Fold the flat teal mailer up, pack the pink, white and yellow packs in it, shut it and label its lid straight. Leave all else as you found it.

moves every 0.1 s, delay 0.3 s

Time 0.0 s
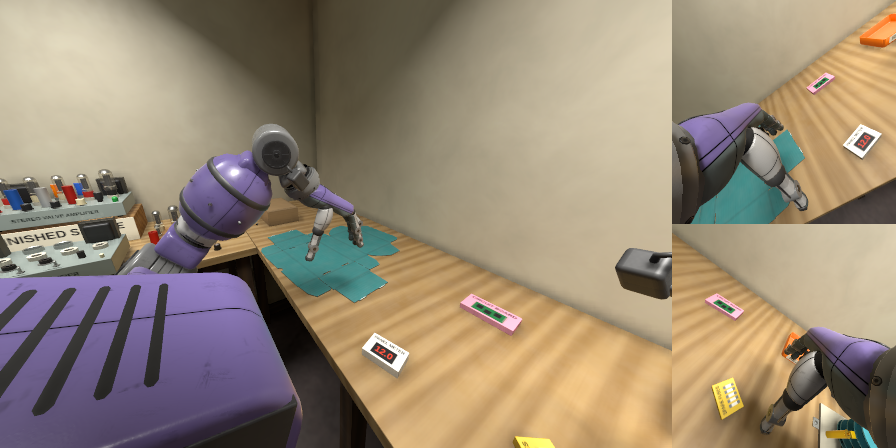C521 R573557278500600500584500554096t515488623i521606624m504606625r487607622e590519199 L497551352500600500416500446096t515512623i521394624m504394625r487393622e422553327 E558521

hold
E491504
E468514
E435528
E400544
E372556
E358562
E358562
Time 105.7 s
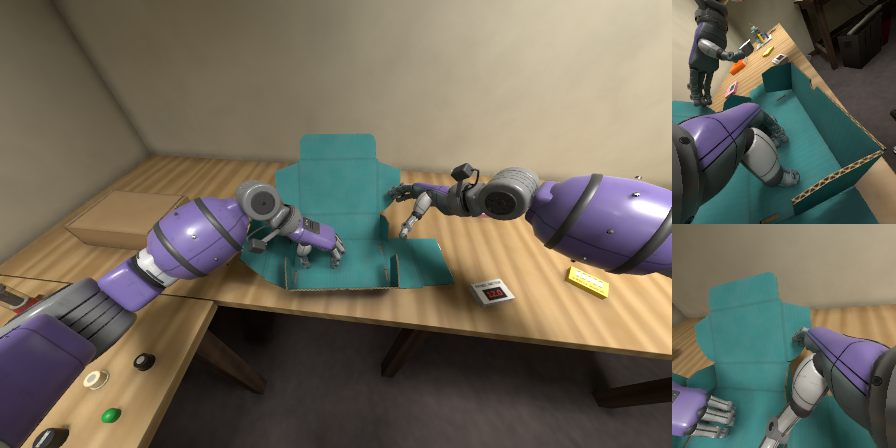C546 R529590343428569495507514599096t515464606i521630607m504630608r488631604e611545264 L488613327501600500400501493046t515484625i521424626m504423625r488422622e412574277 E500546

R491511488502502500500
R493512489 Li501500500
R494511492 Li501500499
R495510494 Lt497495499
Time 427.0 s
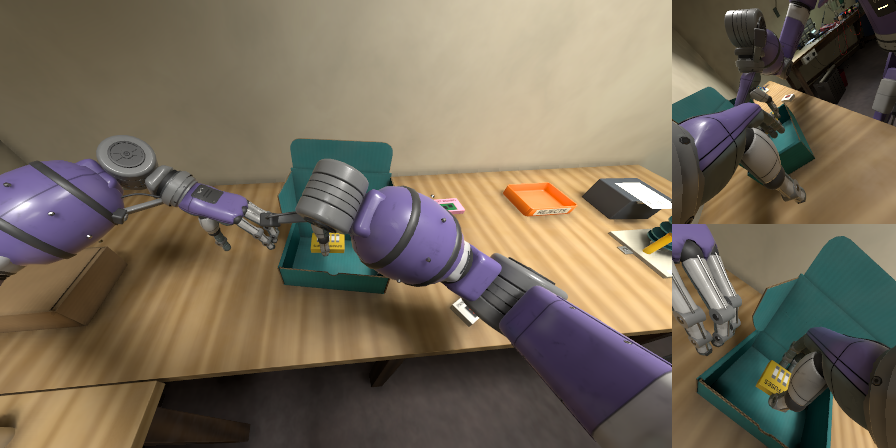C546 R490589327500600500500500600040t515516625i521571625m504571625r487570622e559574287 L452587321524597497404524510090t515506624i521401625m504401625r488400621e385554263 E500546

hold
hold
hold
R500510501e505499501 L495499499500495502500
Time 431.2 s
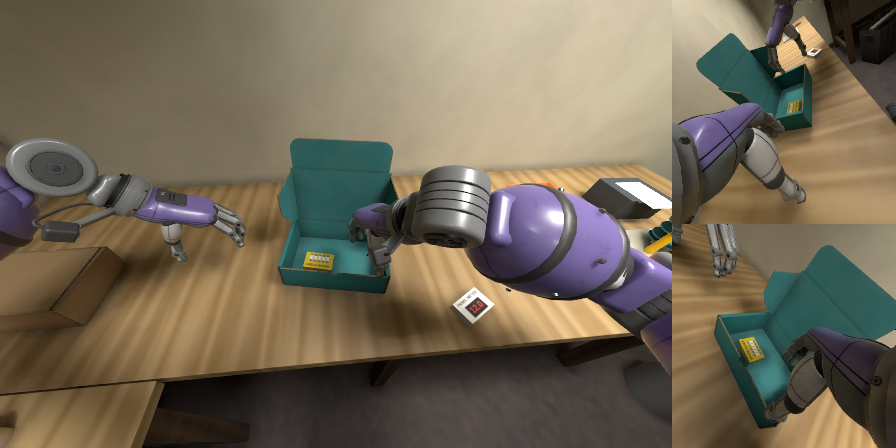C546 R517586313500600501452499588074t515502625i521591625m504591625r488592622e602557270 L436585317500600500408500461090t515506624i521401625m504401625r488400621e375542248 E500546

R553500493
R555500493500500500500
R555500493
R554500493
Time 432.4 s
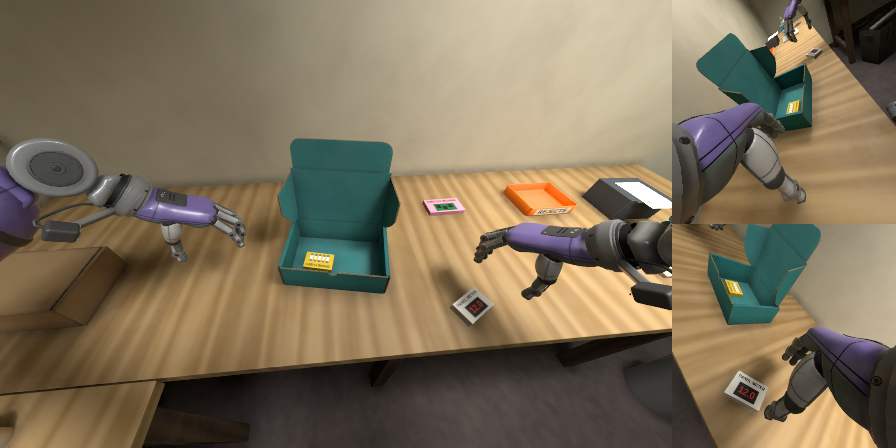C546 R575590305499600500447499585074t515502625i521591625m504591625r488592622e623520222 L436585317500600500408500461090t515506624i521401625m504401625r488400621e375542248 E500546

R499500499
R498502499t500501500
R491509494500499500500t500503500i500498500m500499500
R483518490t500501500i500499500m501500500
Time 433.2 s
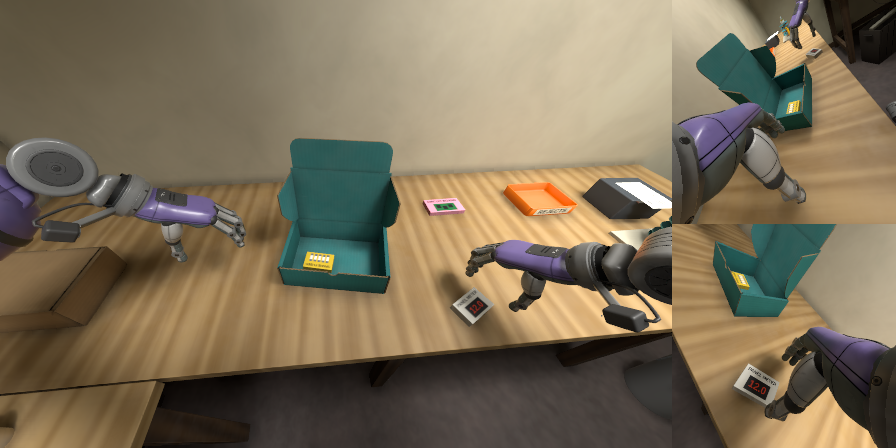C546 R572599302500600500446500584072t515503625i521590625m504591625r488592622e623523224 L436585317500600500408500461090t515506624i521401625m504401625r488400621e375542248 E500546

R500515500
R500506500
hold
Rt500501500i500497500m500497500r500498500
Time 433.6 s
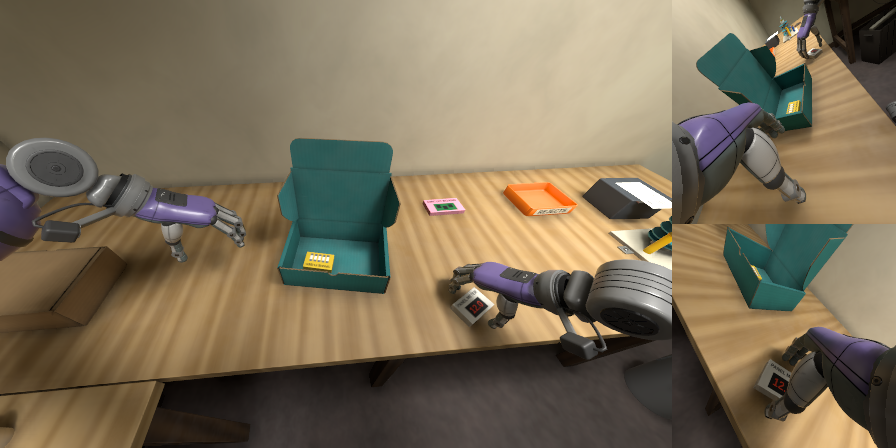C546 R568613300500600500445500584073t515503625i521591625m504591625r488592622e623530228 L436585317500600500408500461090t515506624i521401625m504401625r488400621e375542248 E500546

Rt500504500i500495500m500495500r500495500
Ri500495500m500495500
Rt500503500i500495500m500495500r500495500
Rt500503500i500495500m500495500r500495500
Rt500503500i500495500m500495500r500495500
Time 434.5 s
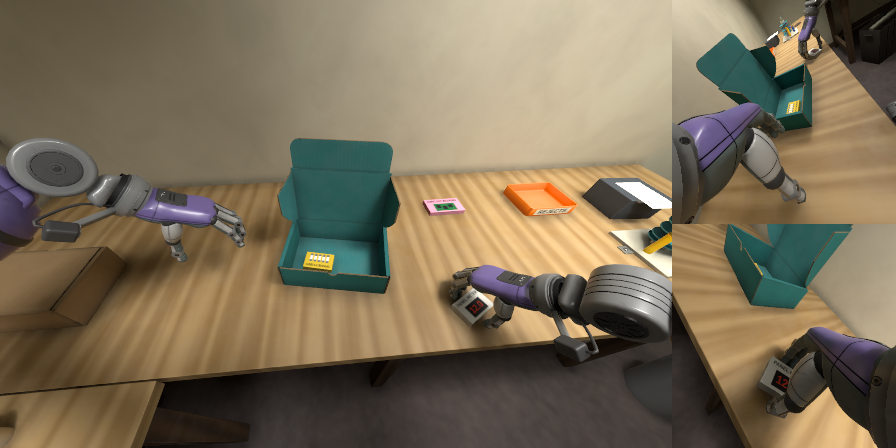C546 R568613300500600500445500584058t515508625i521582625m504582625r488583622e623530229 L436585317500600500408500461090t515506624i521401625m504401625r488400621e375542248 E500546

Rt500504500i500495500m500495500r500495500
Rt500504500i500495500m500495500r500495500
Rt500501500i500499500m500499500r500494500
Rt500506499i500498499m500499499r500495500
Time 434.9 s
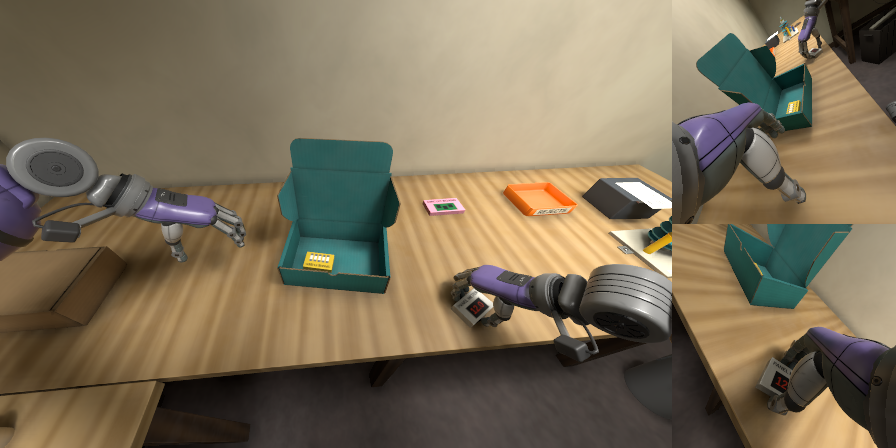C546 R568613300500600500445500584048t515513625i521576625m504576625r488577622e623530229 L436585317500600500408500461090t515506624i521401625m504401625r488400621e375542248 E500546

Rt500511499i500496499m500499499r500499500
Rt500513498i500495499m500497499r500498499
hold
Rt500513498i500493499m501495499
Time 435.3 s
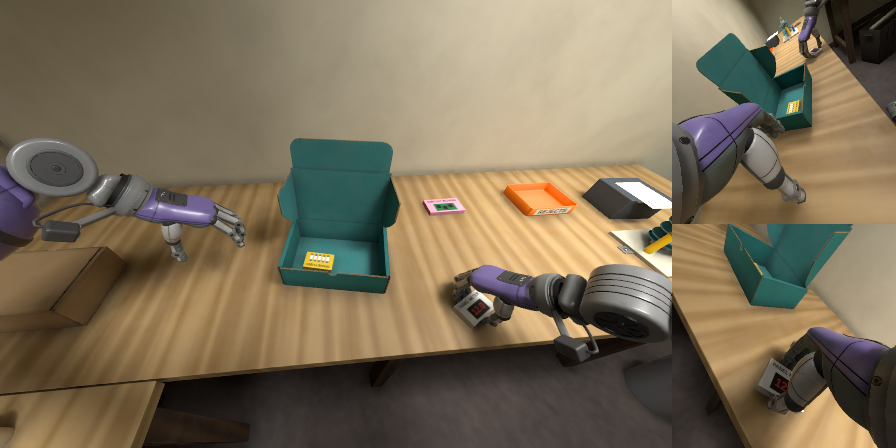C546 R568613300500600500445500584045t515513625i521573625m504573625r488572622e623530229 L436585317500600500408500461090t515506624i521401625m504401625r488400621e375542248 E500546

Rr500498500
hold
Rm500496499
R500497500
R500485500
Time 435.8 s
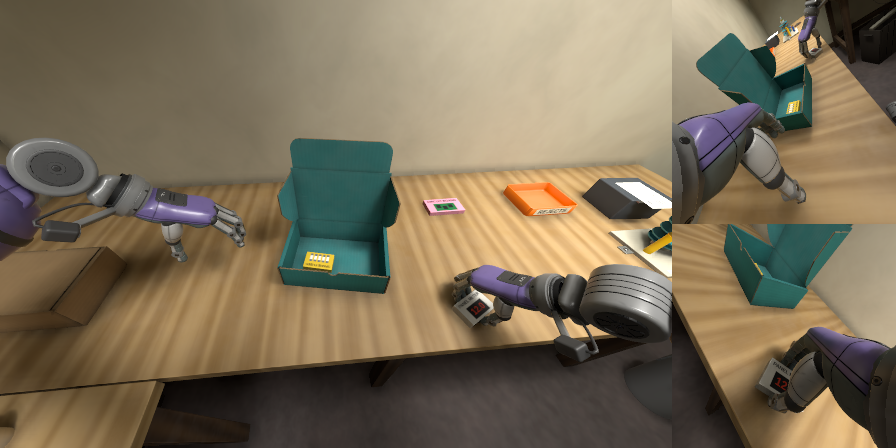C546 R568613300500600500445500584043t516515624i521573625m504573625r487572622e623530229 L436585317500600500408500461090t515506624i521401625m504401625r488400621e375542248 E500546

R500469500
R500454500
R498447500500501500500t499512498e499481484
R489449504500506500500
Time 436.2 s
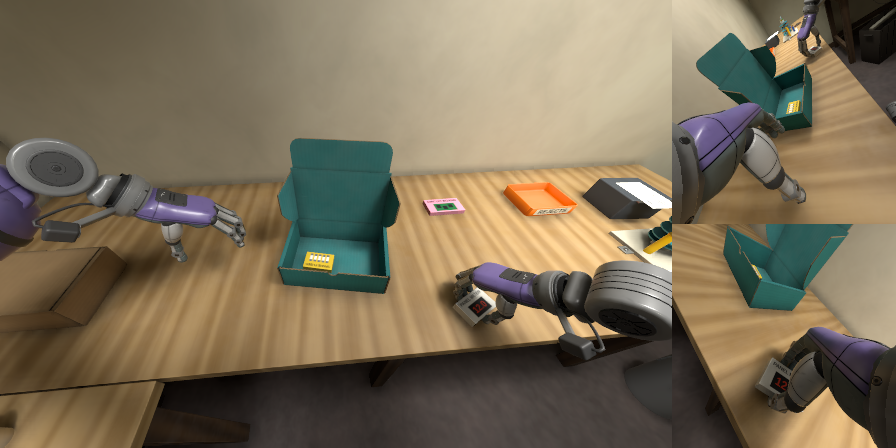C546 R568609300500600500445500584043t516515624i521573625m504573625r487572622e623529228 L436585317500600500408500461090t515506624i521401625m504401625r488400621e375542248 E500546

R478460510499511500500
R468478519499516500500
R462491527500519500500 L500500501
R452499528501518500500
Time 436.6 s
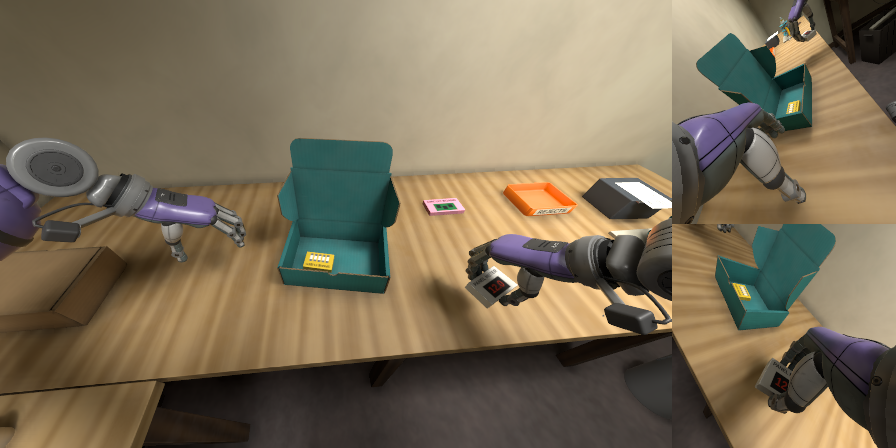C546 R564588302500600500452500588043t515514624i521573625m504573625r487572622e623524225 L436585317500600500408500461090t515506624i521401625m504401625r488400621e375542248 E500546

R445500523501515500500
R438501514500513500500e458552576
R438501507500511500500e450540569
R442502503500511499500e445532561
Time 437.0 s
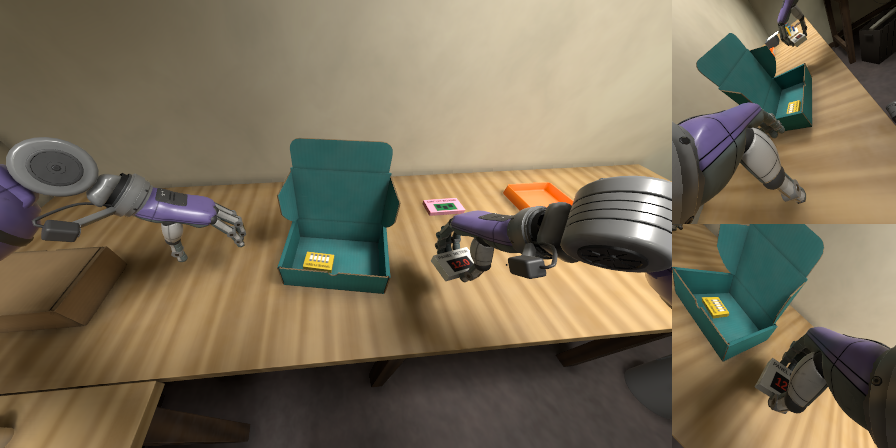C546 R548585311500600500472500596043t515514624i521573625m504573625r487572622e620539242 L436585317500600500408500461090t515506624i521401625m504401625r488400621e375542248 E500546

R444504504500512500500t499513499r501497499e440527554
R452506517500513500500
R458508530500513500500
R468509534500512499500
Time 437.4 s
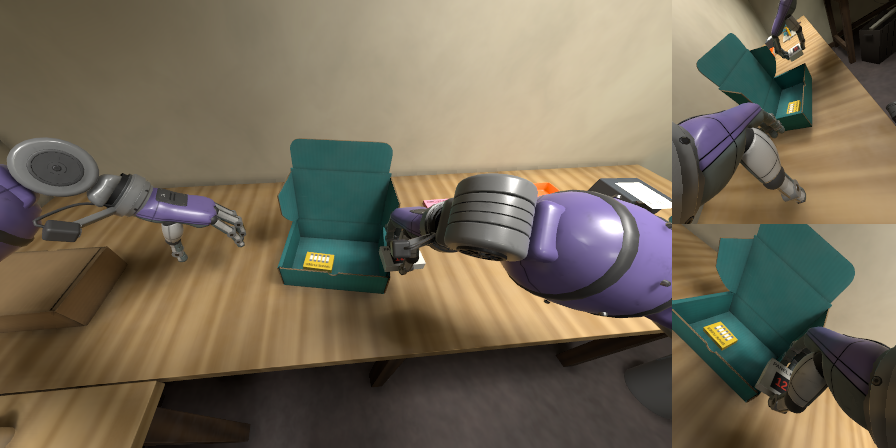C546 R524586314500600500489500599043t515514624i521573625m504573625r487572622e601557271 L436585317500600500408500461090t515506624i521401625m504401625r488400621e375542248 E500546

R478508528501509500500
R489505516501505500500
R497502506
hold
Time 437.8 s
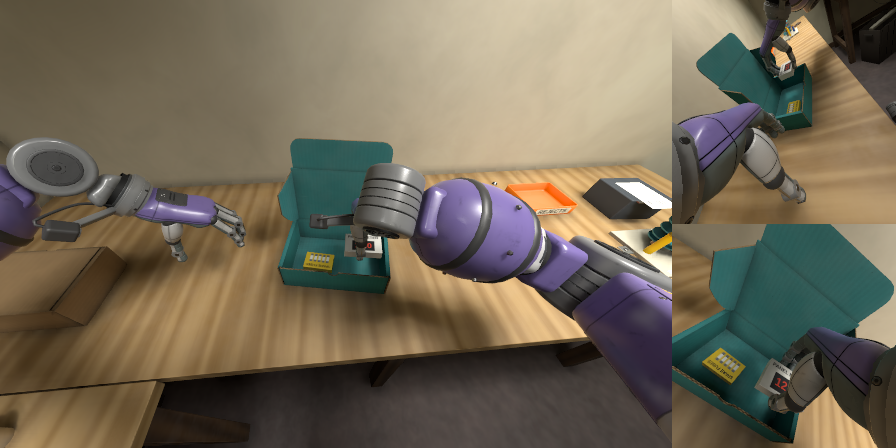C546 R507589326500600500508500600043t515514624i521572625m504573625r488572622e576564287 L436585317500600500408500461090t515506624i521401625m504401625r488400621e375542248 E500546

hold
R500514500
R500529500
R501540499e505515489
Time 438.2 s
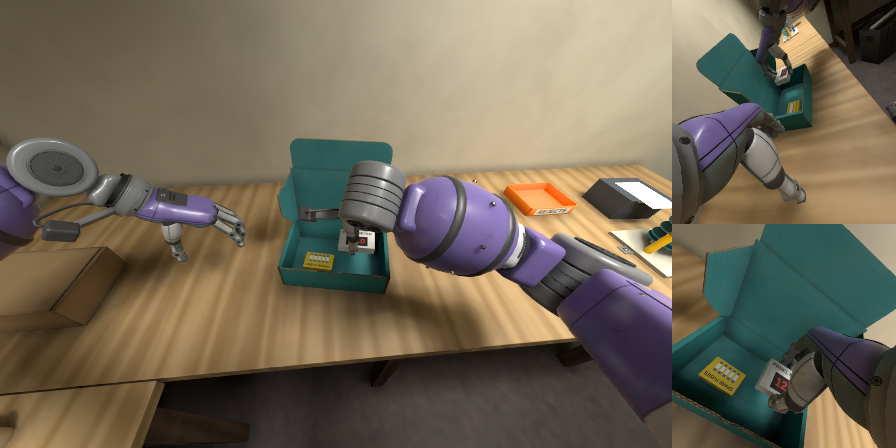C546 R506590328500600500510500600043t515514624i521572625m504573625r488572622e575564287 L436585317500600500408500461090t515506624i521401625m504401625r488400621e375542248 E500546

R501540500e504514489
R500535500e502512490
R499527499e501509492
R500518499
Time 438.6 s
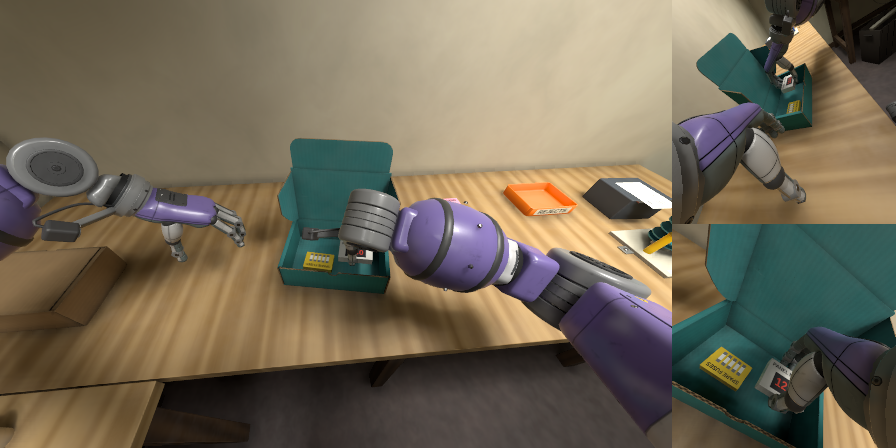C546 R506602328500600500509500600043t515514624i521572625m504573625r488572622e576568285 L436585317500600500408500461090t515506624i521401625m504401625r488400621e375542248 E500546

R500510500t499510499i500495500m500498500r500499500
Rt500503500i500498500m500499500
R500501500t500499500i500501500m500501500r500501500
Rt500499500r500501500
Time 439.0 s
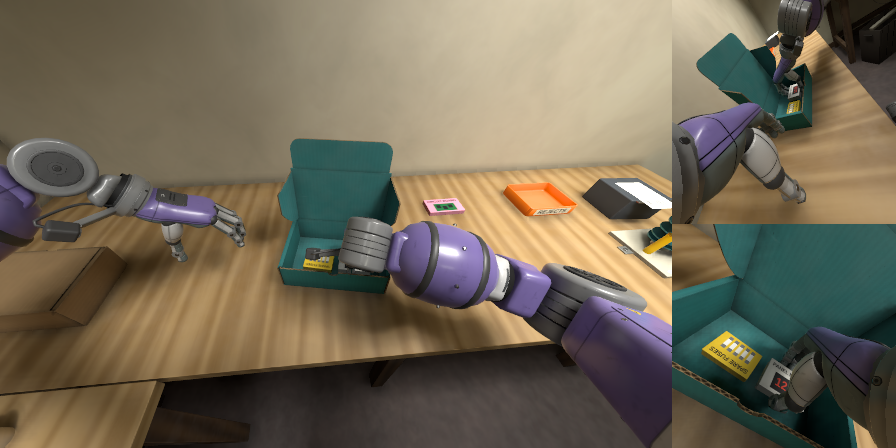C546 R506612328500600500509500600043t515514624i521572625m504573625r488572622e577572281 L436585317500600500408500461090t515506624i521401625m504401625r488400621e375542248 E500546

Rt500499500i500502500m500502500r500502500
Rt500498500i500503500m500503500r500503500
Rt500495500i500507500m500507500r500507500
Rt500496500i500507500m500508500r500509500
Rt500500499i500505500
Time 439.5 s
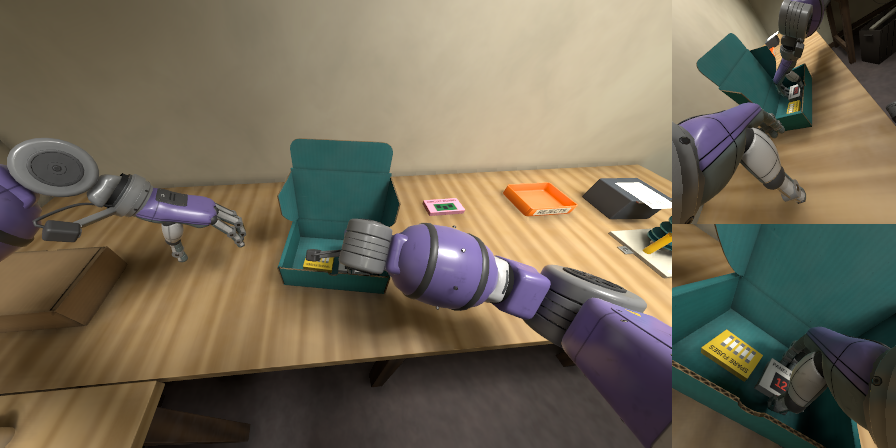C546 R506612328500600500509500600047t515512625i521574626m504574625r488574622e577572281 L436585317500600500408500461090t515506624i521401625m504401625r488400621e375542248 E500546

Rt500502500
Ri500501500
hold
hold
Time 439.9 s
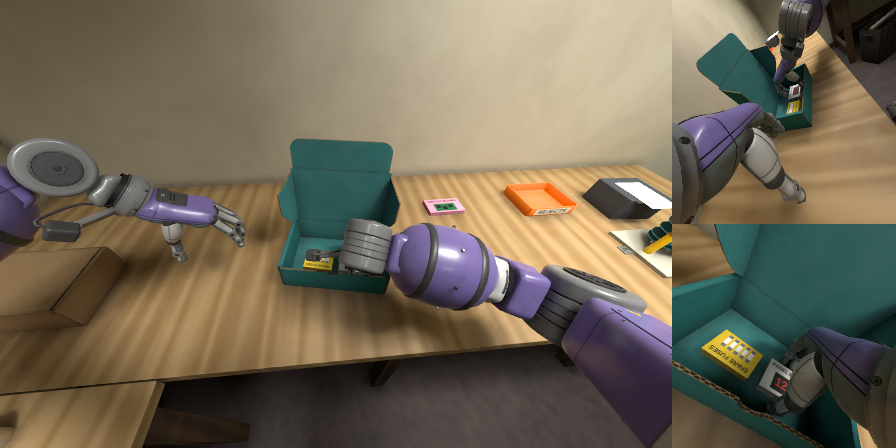C546 R506612328500600500509500600058t515509624i521582626m504582625r488583622e577572281 L436585317500600500408500461090t515506624i521401625m504401625r488400621e375542248 E500546

R500485499t500498500i500503500m500503500r500503500
R500469499t500492500i500509500m500508500r500508500
R500455498500499500500t500488500i500513500m500512500r500512500
R501452495499497500500e502480513
R505461491500491500500
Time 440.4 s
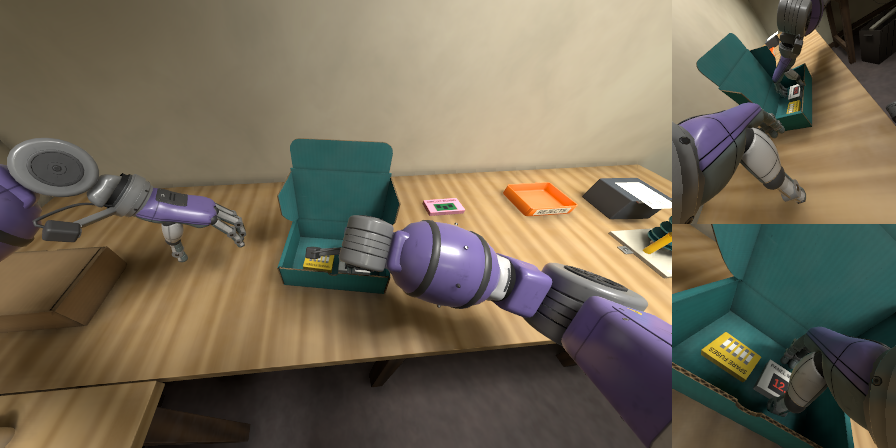C546 R506608327500600501509499600060t515509625i521584626m504585625r488585622e577572281 L436585317500600500408500461090t515506624i521401625m504401625r488400621e375542248 E500546

R509475487500484500500
R511486485500481500500
R511491485499480500500
R510495485499480500500
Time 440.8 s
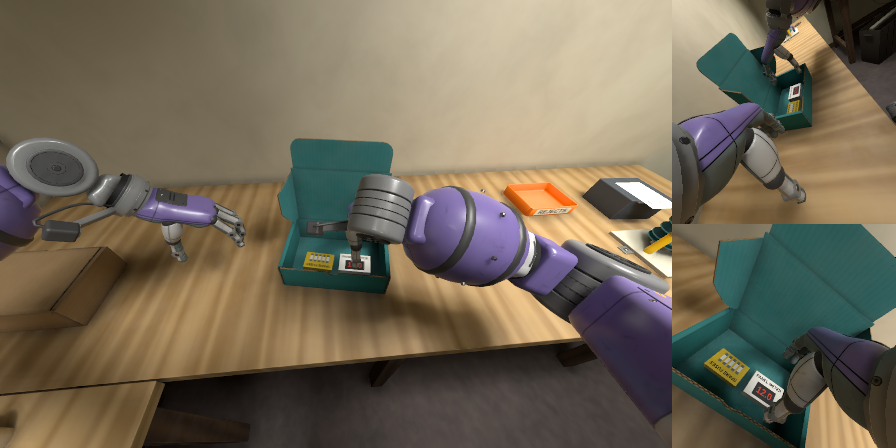C546 R508592325500600501501499600082t515498625i521596626m504595625r488596622e578565285 L436585317500600500408500461090t515506624i521401625m504401625r488400621e375542248 E500546

R511495485500480500500
R512495485500481500500
R515495486500481500500
R527496487500485500500
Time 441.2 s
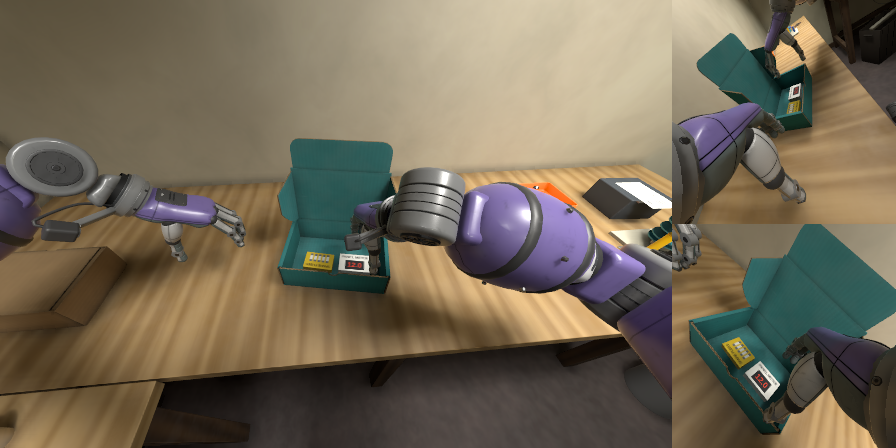C546 R513588318500600500469500595083t515498625i521596626m504596625r488596622e592560278 L436585317500600500408500461090t515506624i521401625m504401625r488400621e375542248 E500546

R542497487499489500500e544476458
R553498489499494500500e545470449
R557499493e540467445
R556500499500501500500e531468448
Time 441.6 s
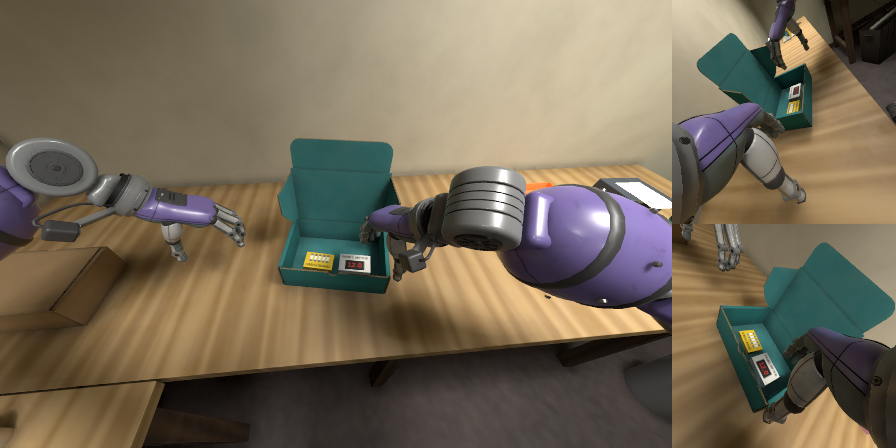C546 R523586312500600500449500586083t515498625i521596626m504596625r488596622e606554267 L436585317500600500408500461090t515506624i521401625m504401625r488400621e375542248 E500546

R553500508500503500500
R545500523500505500500
R536500537500507500500
R531500547500509500500
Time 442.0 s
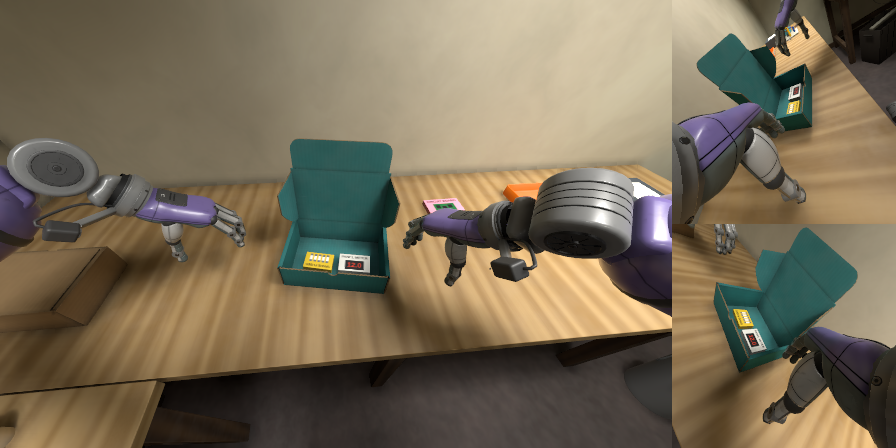C546 R543586311500600500448500585083t515498625i521596626m504596625r488596622e617544250 L436585317500600500408500461090t515506624i521401625m504401625r488400621e375542248 E500546

R527500549500509500500
R527500551500509500500
R526500549500509500500
R526500549500509499500
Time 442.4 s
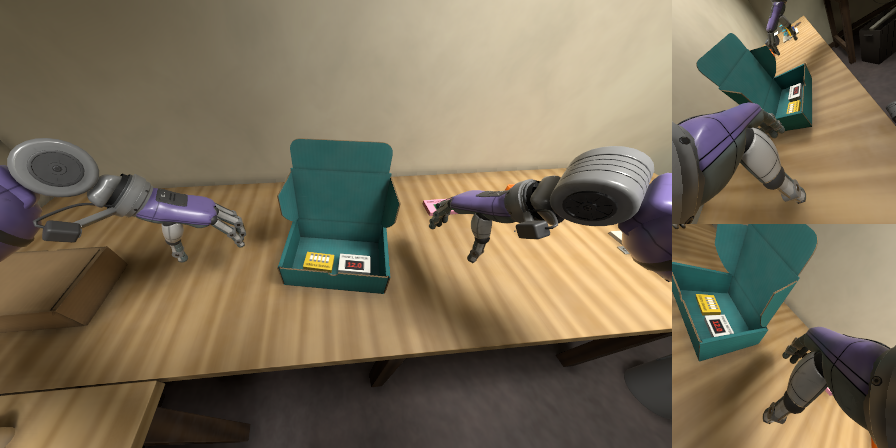C546 R558586326500600500457500590083t515498625i521596626m504596625r488596622e619541247 L436585317500600500408500461090t515506624i521401625m504401625r488400621e375542248 E500546

R527500551501509499500e485506529
R526500549501509499500
R527500550501509499500
R526500550501509499500
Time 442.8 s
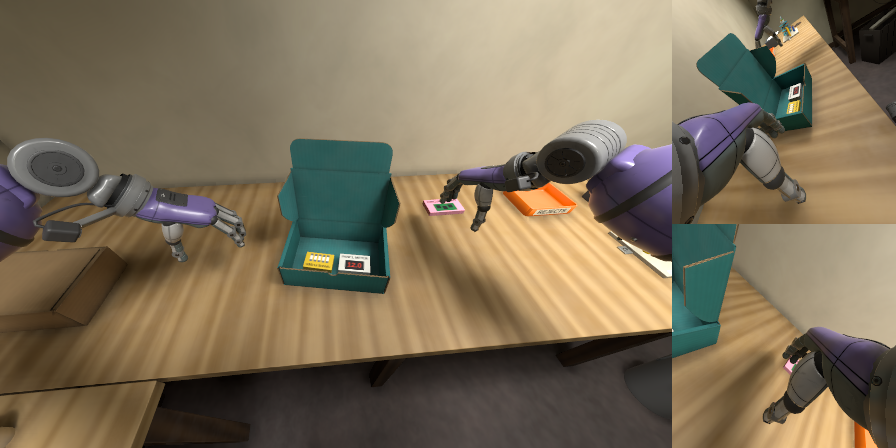C546 R569586346499600499468500595083t515498625i521596626m504596625r488596622e614546257 L436585317500600500408500461090t515506624i521401625m504401625r488400621e375542248 E500546

R526501550501509499500
R525504549501509499500
R522510544501508499500
R514522528500505499500
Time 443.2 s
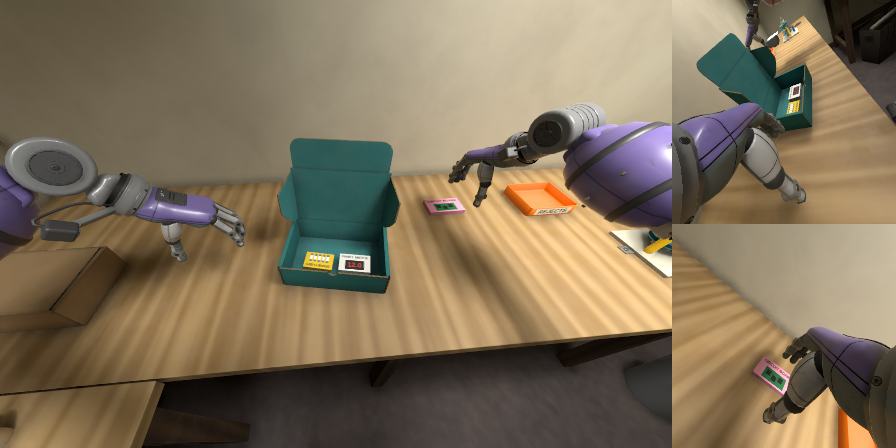C546 R582586369499600500482500598083t515498625i521596626m504596625r488596622e603547273 L436585317500600500408500461090t515506624i521401625m504401625r488400621e375542248 E500546

R506529512
R501522502
R500509500
hold
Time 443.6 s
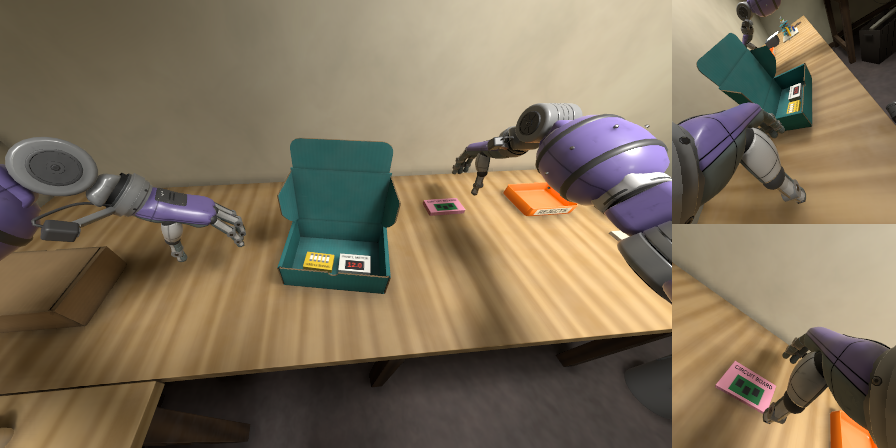C546 R588592381499600499489501599083t515498625i521596626m504596625r488596622e594547283 L436585317500600500408500461090t515506624i521401625m504401625r488400621e375542248 E500546

hold
R490509499t500499500i500501500m500501500r500501500
R480519499
R477530498m500501500e496512498
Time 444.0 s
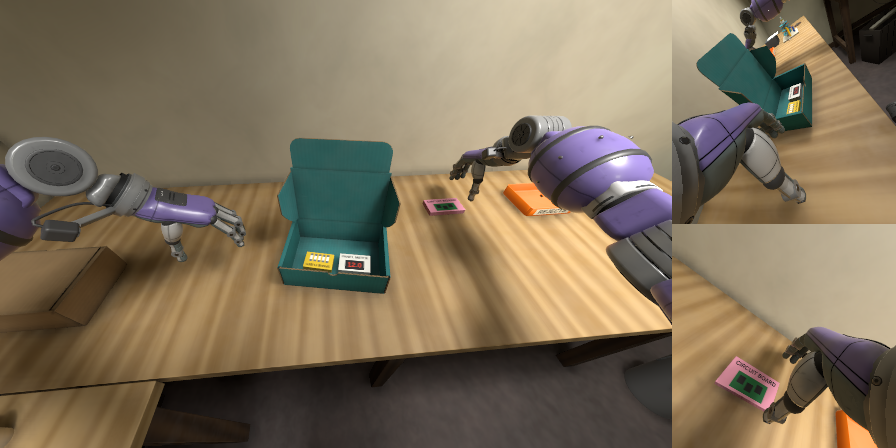C546 R588595381500600500489500599083t515498625i521596626m504596625r488596622e592549283 L436585317500600500408500461090t515506624i521401625m504401625r488400621e375542248 E500546

R482533499
R491532499
R496527500
R499516500
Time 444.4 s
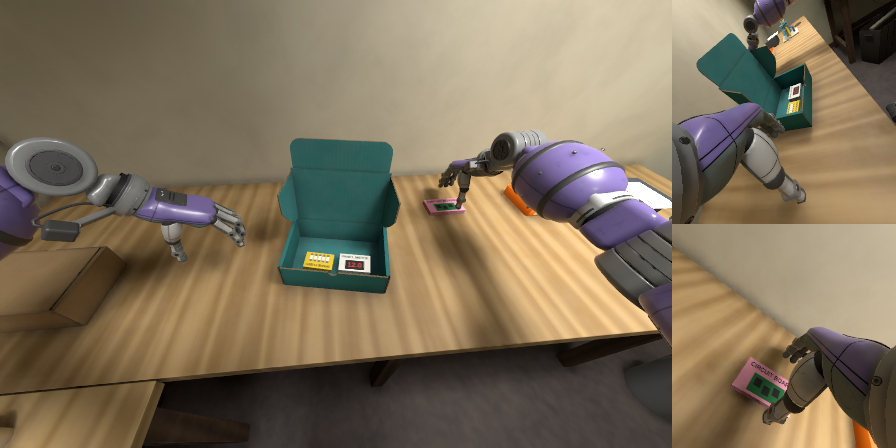C546 R581604380500600499489501599085t515497625i521597626m504597625r488597622e591552283 L436585317500600500408500461090t515506624i521401625m504401625r488400621e375542248 E500546

R500505500
hold
Rt500502500i500498500m500498500r500498500
Rt500504500i500496500m500495500r500496500
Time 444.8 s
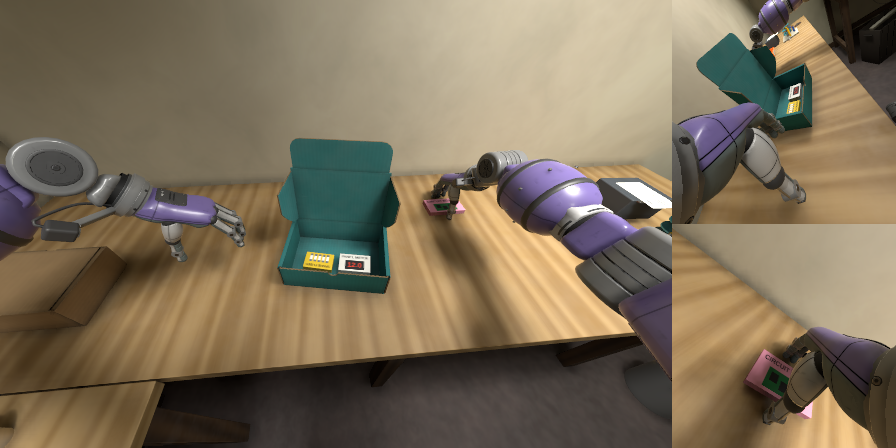C546 R579613380500600500489500599085t515497625i521597626m504597625r488597622e589556283 L436585317500600500408500461090t515506624i521401625m504401625r488400621e375542248 E500546

Rt500504500i500496500
Rt500504500i500496500m500495500r500496500
Rt500504500i500496500m500495500r500496500
Rt500504500i500496500m500495500r500496500
Rt500504500i500496500m500495500r500496500
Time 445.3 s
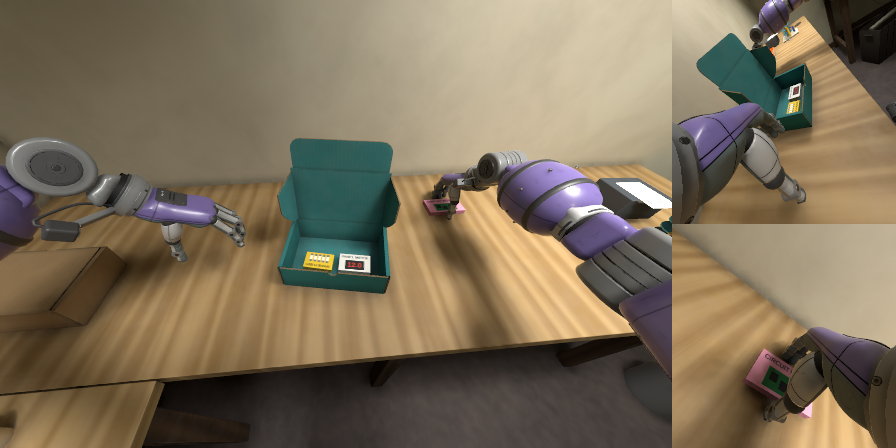C546 R579613380500600500489500599077t515501625i521593626m504593625r488594622e589557283 L436585317500600500408500461090t515506624i521401625m504401625r488400621e375542248 E500546

Rt500504500i500496500m500495500r500496500
Rt500504500i500496500m500495500r500496500
Rt500504500i500496500m500495500r500496500
Rt500504500i500496500m500495500r500495500
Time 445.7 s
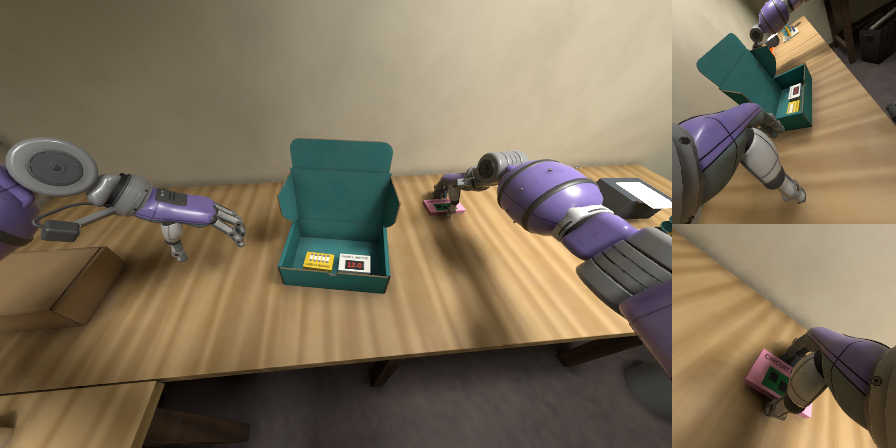C546 R579613380500600500489500599067t515505625i521588626m504586625r488589622e589557283 L436585317500600500408500461090t515506624i521401625m504401625r488400621e375542248 E500546

Rt500504500i500496500m500495500r500495500
Rt500499500i500495500m500500499r500495500
Ri500495500r500495500
Ri500499500r500495500
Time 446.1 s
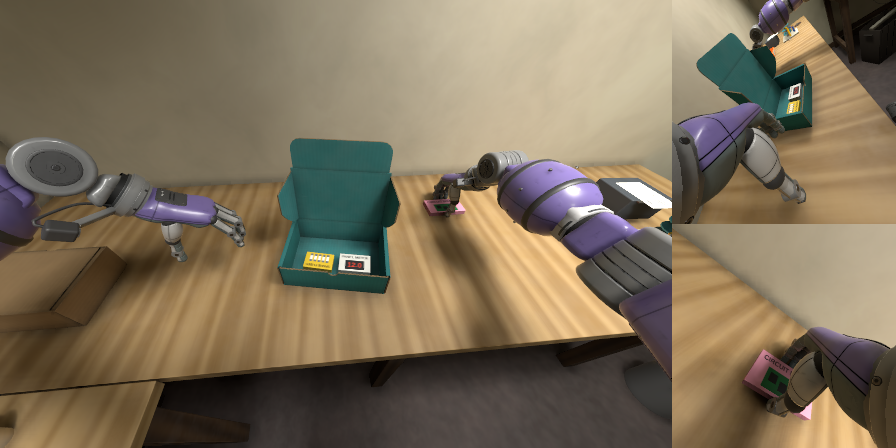C546 R579613380500600500489500599057t515510625i521583626m504581626r488583622e589557283 L436585317500600500408500461090t515506624i521401625m504401625r488400621e375542248 E500546

Rt500506500m500498500
Rt500510499i500497499m500497500r500498499
Rt500513499i500494499m500496500r500498499
hold
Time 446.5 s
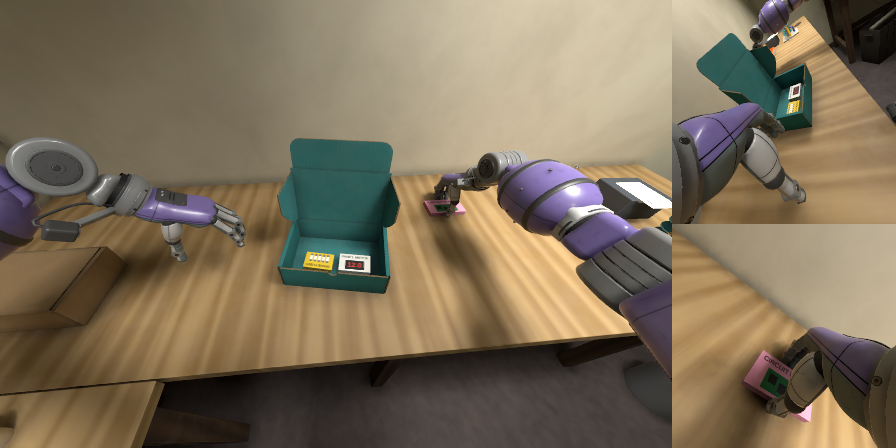C546 R579613380500600500489500599057t515508625i521579626m504581625r488578622e589557283 L436585317500600500408500461090t515506624i521401625m504401625r488400621e375542248 E500546

Rt500513499i500493499m500495499
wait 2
R500485500t499513499m500496500
R500469500
R500453500
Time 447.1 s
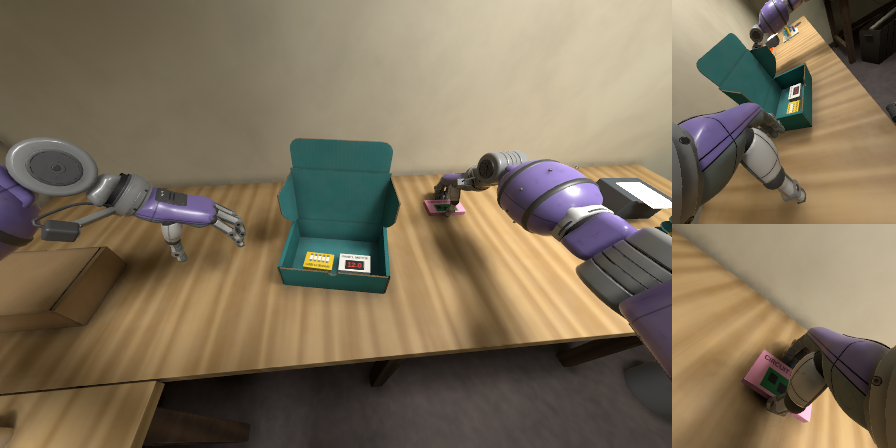C546 R579613380500600500489500599053t516510624i521578625m504578625r488577621e589557283 L436585317500600500408500461090t515506624i521401625m504401625r488400621e375542248 E500546

R499449498
R496450488500498500500
R491459475500497500500e525486482
R487476461500495500500e531492472
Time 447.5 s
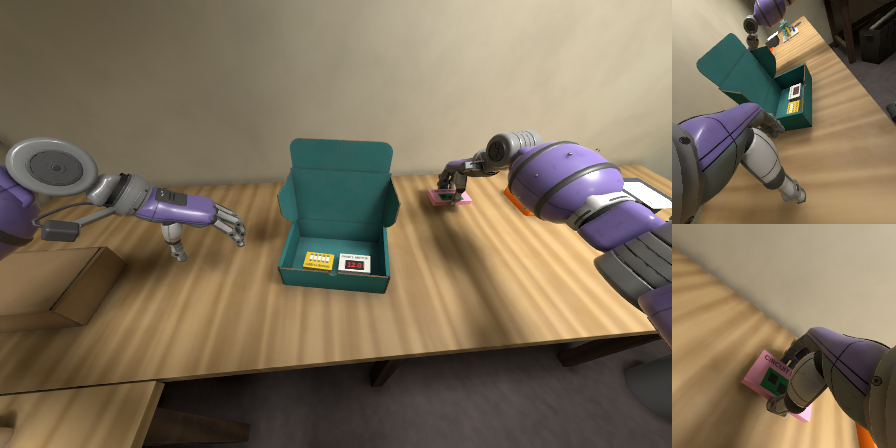C546 R579600380500600500489500599053t516510624i521578625m504578625r488577621e591553283 L436585317500600500408500461090t515506624i521401625m504401625r488400621e375542248 E500546

R483490451500494501500
R481500446499493501500
R481500446499493501500
R481501445499493500500
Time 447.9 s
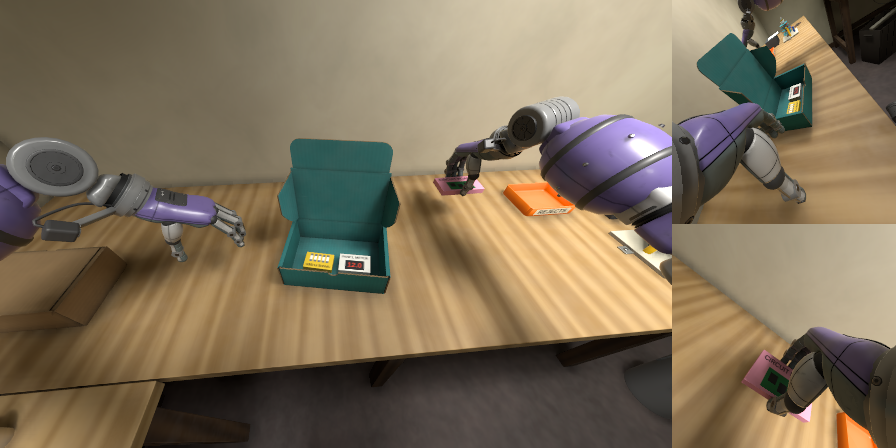C546 R575585369501600501484499599053t516510624i521578625m504578625r488577621e601547276 L436585317500600500408500461090t515506624i521401625m504401625r488400621e375542248 E500546

R481500445499493500500
R481501444499493501500
R481501445499493501500
R481501446499493501500
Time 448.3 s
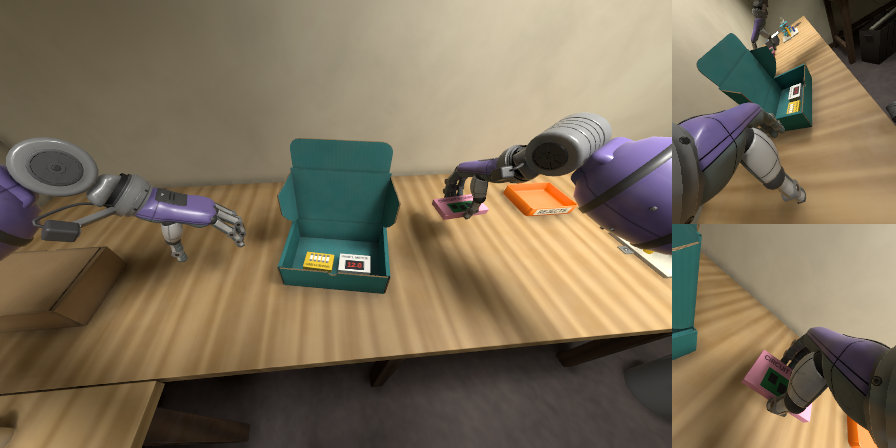C546 R568585347501600501475499597053t516510624i521578625m504578625r488577621e612547261 L436585317500600500408500461090t515506624i521401625m504401625r488400621e375542248 E500546

R480500447499493500500
R478500447499493500500
R474501451499494501500
R464501472499498501500e496506510
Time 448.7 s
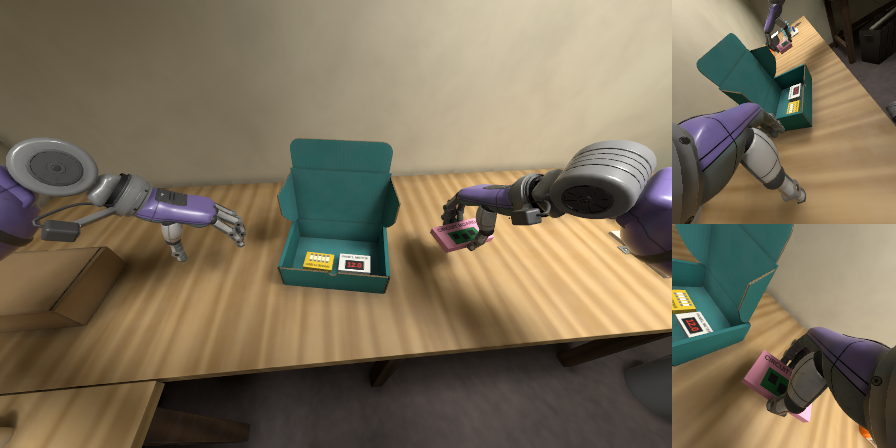C546 R560585325500600501466499594053t516510624i521578625m504578625r488577621e619542247 L436585317500600500408500461090t515506624i521401625m504401625r488400621e375542248 E500546

R453501494499502501500e485526539
R445501508499505500500e473539559
R441502509499506500500e461540564
R442502505500508500500e453536561
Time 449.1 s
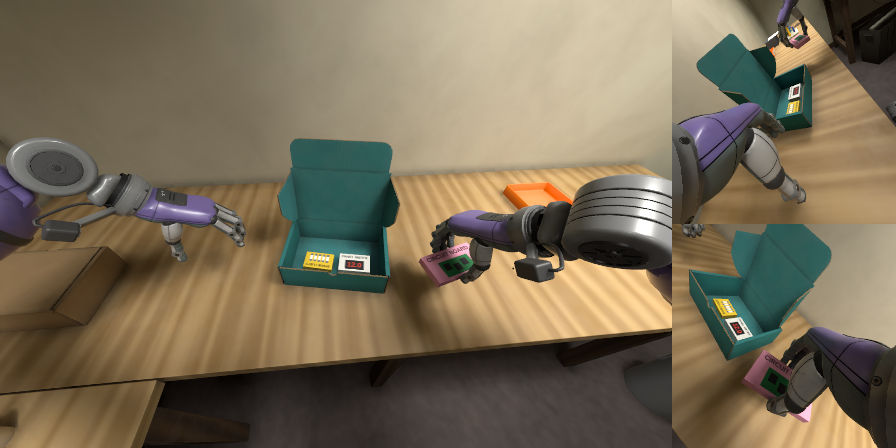C546 R548585310500600501462499592053t516510624i521578625m504578625r488577621e620538242 L436585317500600500408500461090t515506624i521401625m504401625r488400621e375542248 E500546

R445502504500510500500e448530555
R448504513500513500500e442525551
R450505524500517500500e437519546
R454507529500519500500e438514538
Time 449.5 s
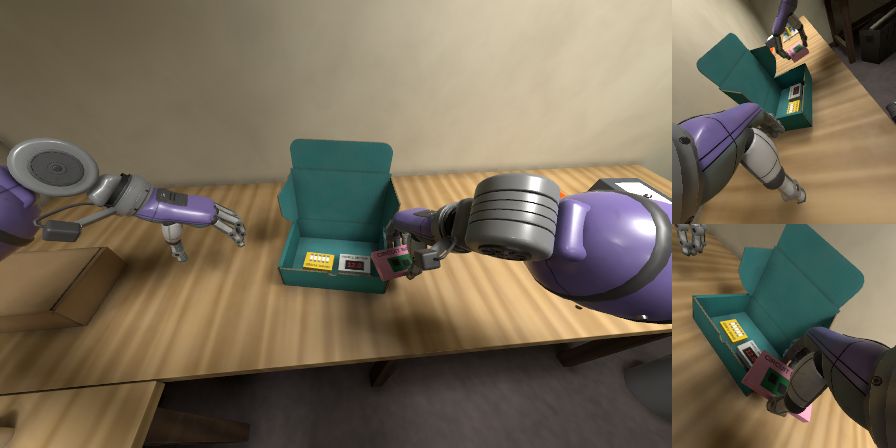C546 R525586312500600500471500596053t516510624i521578625m504578625r488577621e606553266 L436585317500600500408500461090t515506624i521401625m504401625r488400621e375542248 E500546

R457506529501519500500e440509531
R464506525501516500500e450505522
R472505520500512500500
R484503512500507500500
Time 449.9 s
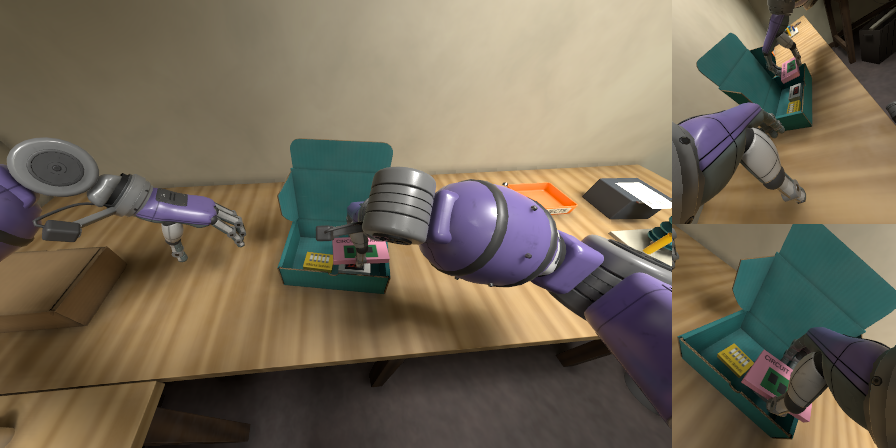C546 R505588322500600499495501600053t516510624i521578625m504578625r488577621e582562285 L436585317500600500408500461090t515506624i521401625m504401625r488400621e375542248 E500546

hold
hold
hold
hold
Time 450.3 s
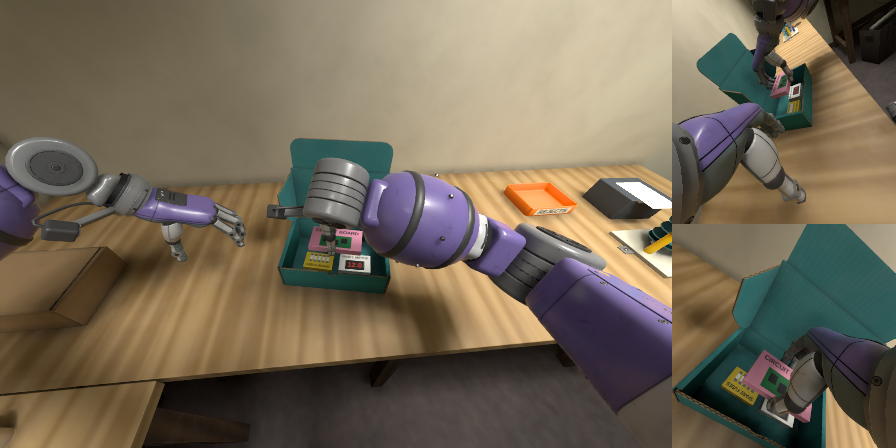C546 R496590328500600499510501600053t516510624i521578625m504578625r488577621e565563292 L436585317500600500408500461090t515506624i521401625m504401625r488400621e375542248 E500546

R500511500
R499523500
R500532500
R500533500
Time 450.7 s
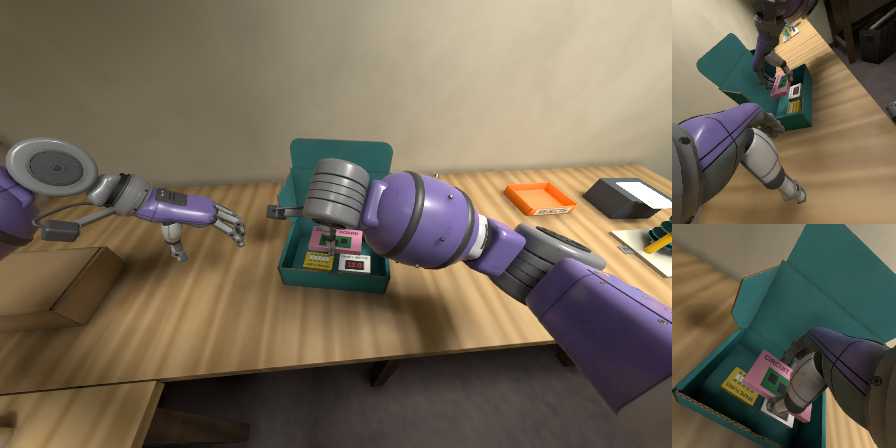C546 R496590328500600500510500600053t516510624i521578625m504578625r488577621e565563292 L436585317500600500408500461090t515506624i521401625m504401625r488400621e375542248 E500546

R500528500
R500521500t500513499i499494500m500495499r500498500
R500514500
R500509500t500510500i500495500m500496499r500499500e502500499
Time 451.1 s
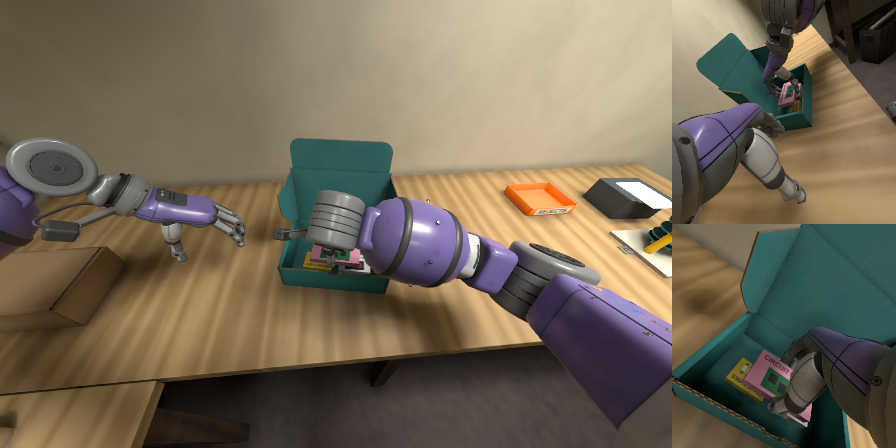C546 R495602328500600500509500600053t516510624i521578625m504578625r488577621e566568288 L436585317500600500408500461090t515506624i521401625m504401625r488400621e375542248 E500546

R500504500t500503500i500498500m500499500
Rt500499500i501500500m500501500r500501500
Rt500499500i500502500m500502500r500502500
Rt500499500m500502500r500503500
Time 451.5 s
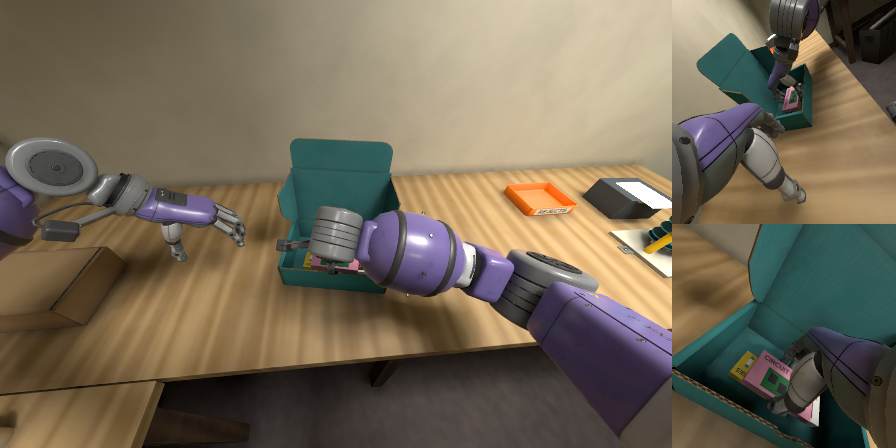C546 R495608329500600500509500600053t516510625i521578625m504578625r488577622e566571287 L436585317500600500408500461090t515506624i521401625m504401625r488400621e375542248 E500546

Rt500498500i500503500m500503500r500503500
Rt500495500i500507500m500507500r500507500
Ri500507500m500508500r500508500
Rt499499500
